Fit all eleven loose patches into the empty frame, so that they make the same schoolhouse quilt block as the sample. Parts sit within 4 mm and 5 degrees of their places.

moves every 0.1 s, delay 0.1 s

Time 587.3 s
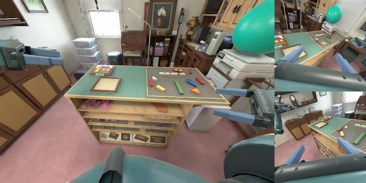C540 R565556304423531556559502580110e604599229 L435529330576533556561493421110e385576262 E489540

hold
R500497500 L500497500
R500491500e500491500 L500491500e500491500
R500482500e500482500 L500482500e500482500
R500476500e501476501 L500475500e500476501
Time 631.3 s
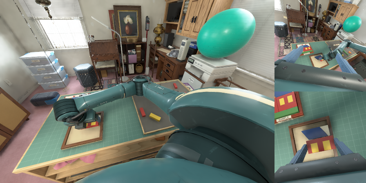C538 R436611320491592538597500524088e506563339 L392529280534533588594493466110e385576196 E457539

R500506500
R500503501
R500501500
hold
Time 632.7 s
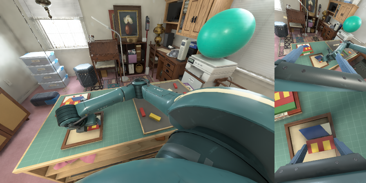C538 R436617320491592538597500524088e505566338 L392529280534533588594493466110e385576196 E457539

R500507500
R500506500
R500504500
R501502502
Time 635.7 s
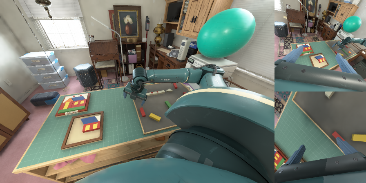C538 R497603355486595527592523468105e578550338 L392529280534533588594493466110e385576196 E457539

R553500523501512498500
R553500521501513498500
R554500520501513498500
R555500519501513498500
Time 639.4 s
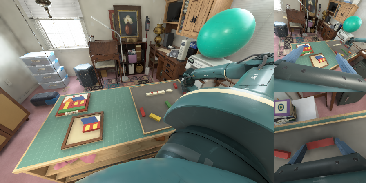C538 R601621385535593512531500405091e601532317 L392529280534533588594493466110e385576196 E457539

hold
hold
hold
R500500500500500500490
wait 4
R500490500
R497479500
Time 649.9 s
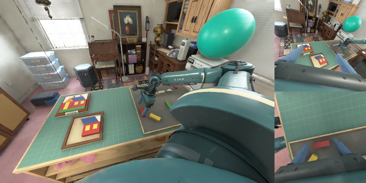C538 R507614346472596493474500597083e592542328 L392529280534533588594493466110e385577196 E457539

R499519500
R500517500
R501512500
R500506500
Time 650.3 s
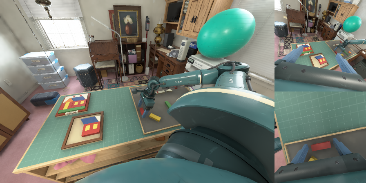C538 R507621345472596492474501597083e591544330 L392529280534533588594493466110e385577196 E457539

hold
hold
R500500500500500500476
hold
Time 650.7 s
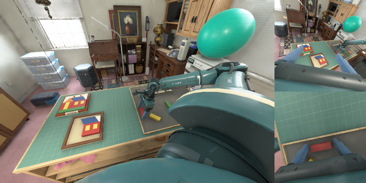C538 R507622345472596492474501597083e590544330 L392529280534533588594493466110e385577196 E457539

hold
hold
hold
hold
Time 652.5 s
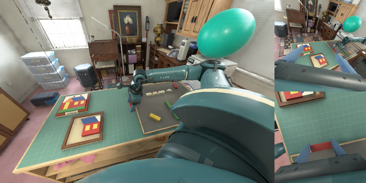C538 R487606345476597506476489596066e578545339 L392529280534533588594493466110e385576196 E457539

R446495487510501500500e440505520
R446497483505501502500e443504515
R447499479501500503500
R447500477498500504500
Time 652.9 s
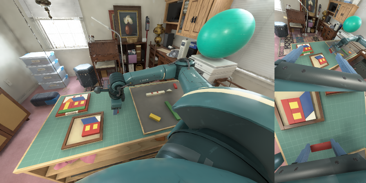C538 R464604339476595518478477595066e553546348 L392529280534533588594493466110e385576196 E457539

R448500475496500504500
R450502472494499503500
R451503469491498502500
R452505468488498502500
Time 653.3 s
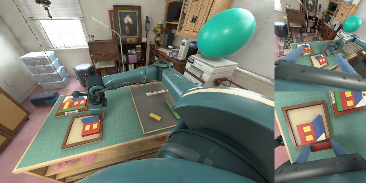C538 R442605328472595511478482596066e531549349 L392529280534533588594493466110e385576196 E457539

R455508469487499501500
R460511472489499500500
R469513477493499500500
R479514484497499500500
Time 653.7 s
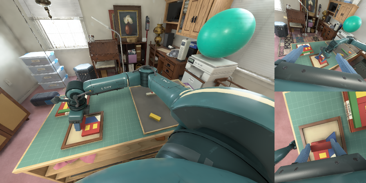C538 R424608316472596495476498597066e513554344 L392529280534533588594493466110e385576196 E457539

R489513493499500500500
R496510498
R500507500
hold
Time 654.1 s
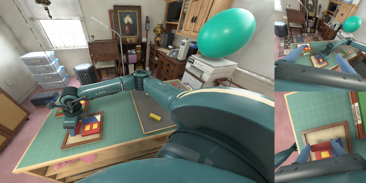C538 R420614313472596493476500597066e507557341 L392529280534533588594493466110e385576196 E457539

hold
hold
R501504500
R502509500500500501500e503501501
R501511499
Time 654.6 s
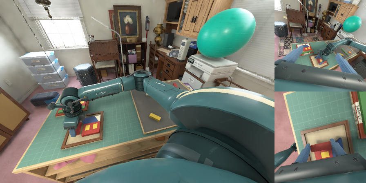C538 R420614313472596493476500597066e507558341 L392529280534533588594493466110e385576196 E457539

R500509500
R500507500
R500505501
R501505501
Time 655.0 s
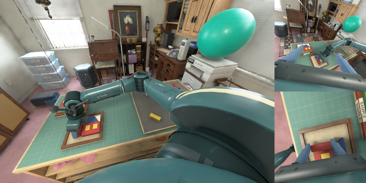C538 R421619313471596493476500597066e508559341 L392529280534533588594493466110e385576196 E457539

R501507500
R500506500
R500504500
R501502501
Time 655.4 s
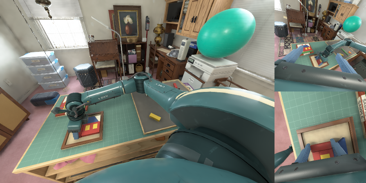C538 R421621313471596493476500597066e508560341 L392529280534533588594493466110e385576196 E457539

hold
hold
R501502501500500500510
R501502501500500500505
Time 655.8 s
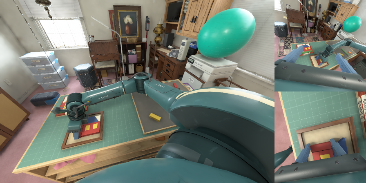C538 R421621313471595493476500597066e508560341 L392529280534533588594493466110e385576196 E457539

hold
hold
R501494500
R501484500
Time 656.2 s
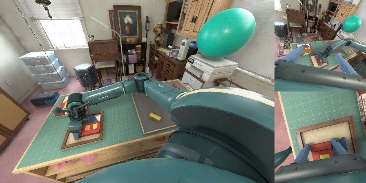C538 R421621313471595493476500597071e508560341 L392529280534533588594493466110e385576196 E457539

R507472506500501499500
R518464514501504498500
R530466524503506498488
R539475531505508498500
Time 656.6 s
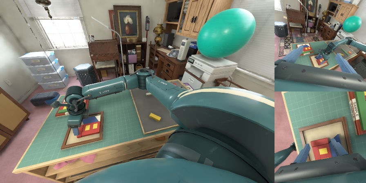C538 R425611316472596494478499598071e512555344 L392529280534533588594493466110e385576196 E457539

R544486536507509498500
R545494538509509499500
R547498538510509499500
R548499538510509499500
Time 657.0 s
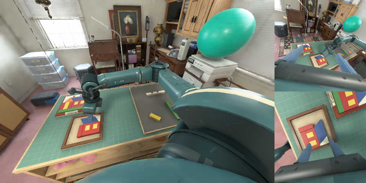C538 R442604330473596507490490599059e529550349 L392529280534533588594493466110e385576196 E457539

R548499536508508499500e547491500
R549499534506507498500
R550499532505506498500
R552500530504506497500
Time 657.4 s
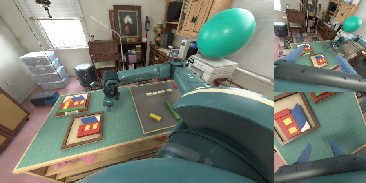C538 R462603345476595521502479598059e549547349 L392529280534533588594493466110e385576196 E457539

R553500528502506496500
R554500526502506496500
R555500523502506496500
R556500520502505496500
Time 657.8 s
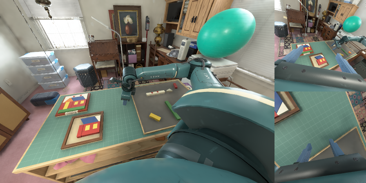C538 R484603357482595527509474596059e569545343 L392529280534533588594493466110e385576196 E457539

R557500517501505496500
R558500514501505496500
R559500511500505496500
R559501508499505495500
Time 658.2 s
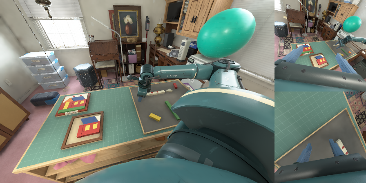C538 R508603364489595530515472595059e587543332 L392529280534533588594493466110e385576196 E457539

R559501504498505496500
R559501500496505496500e531495464
R559501496494505497500
R558502493493505498500
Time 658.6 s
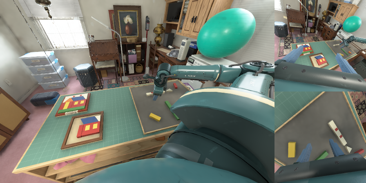C538 R533603366497596527520474594059e601540317 L392529280534533588594493466110e385576196 E457539

R558503490491506499500
R558502486490506499500e518496462
R556503482490506500500
R555504479490506501500
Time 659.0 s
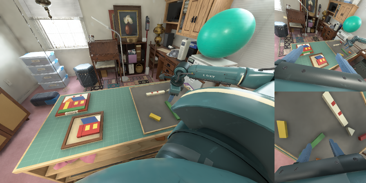C538 R560604361500599514528487595059e612537297 L392529280534533588594493466110e385576196 E457539

R552507477490506501500
R547509477492506501500e507497469
R538512479495505500500e505499474
R528515484498504499500e503499481
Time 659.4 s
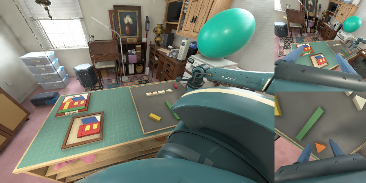C538 R579607353499600502535498594059e614535287 L392529280534533588594493466110e385576196 E457539

R517515490499503499500e501498491
R508513496e501501496
R502509499
R500505500
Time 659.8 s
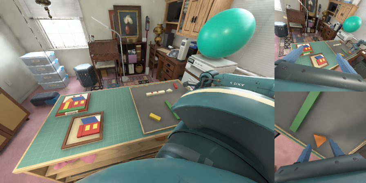C538 R587613348500600500539500592059e615535281 L392529280534533588594493466110e385576196 E457539

hold
hold
R499509501500500499500
R499518502
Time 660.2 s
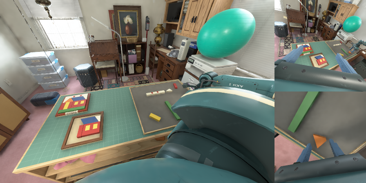C538 R587614348500600500539500592059e615536282 L392529280534533588594493466110e385576196 E457539

R500521502499499499500
R500518501
R500512500500500500500
R500506500
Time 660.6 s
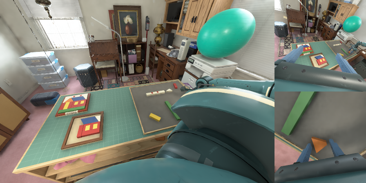C538 R587622348501600499538501592059e615536286 L392529280534533588594493466110e385576196 E457539

hold
hold
R500500500500500500476
hold
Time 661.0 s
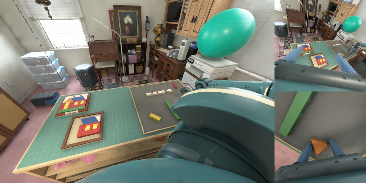C538 R587623348501600499539500592059e615536286 L392529280534533588594493466110e385576196 E457539

hold
hold
hold
hold
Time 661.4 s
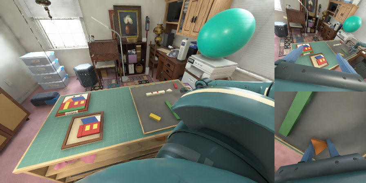C538 R587623348501600499539500592042e615536286 L392529280534533588594493466110e385576196 E457539

hold
R500500500500500500490
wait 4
R500490500e501500495
R498480501e501500494
R487471507501498500500e500499500
R473468514502496499500e498499511
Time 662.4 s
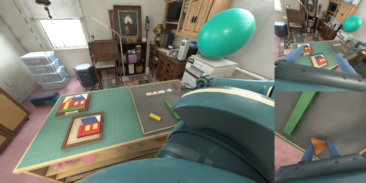C538 R586618349501600500539500592042e615537285 L392529280534533588594493466110e385577196 E457539

R461473521504494498500e495501524
R454482523506494498500e493503530
R449490523508494499500e489504536
R448495521509495499500e488505535
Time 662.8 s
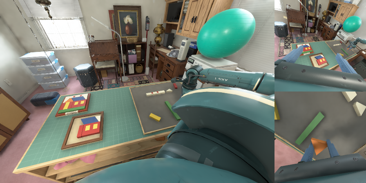C538 R570608357503600507531493595042e613537293 L392529280534533588594493466110e385577196 E457539

R446496518509495500500e486507536
R446497515509495501500
R445497513509495502500
R444499509508495503500
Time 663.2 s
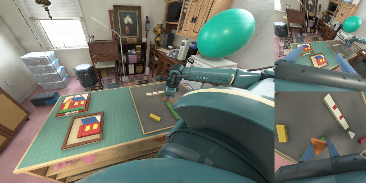C538 R547607365502598520524480595042e607540308 L392530280534533588594493466110e385577196 E457539

R443497507507495504500
R443497504506495504500
R443498501504495504500
R444499498502495505500
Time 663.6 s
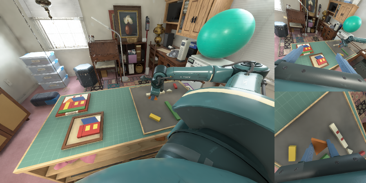C538 R523606367496596529518472594042e597541323 L392530280534533588594493466110e385577196 E457539

R444499494501495505500
R444499491500495504500
R444499489499495504500
R445499488499495504500
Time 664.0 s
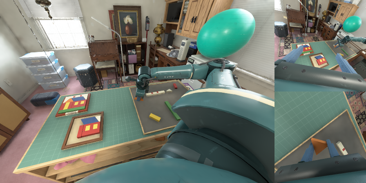C538 R500606365488595529513472595042e582544336 L392530280534533588594493466110e385577196 E457539

R445499485499494504500
R446499483499494503500
R447499481499495503500e455502516
R447499479498495503500
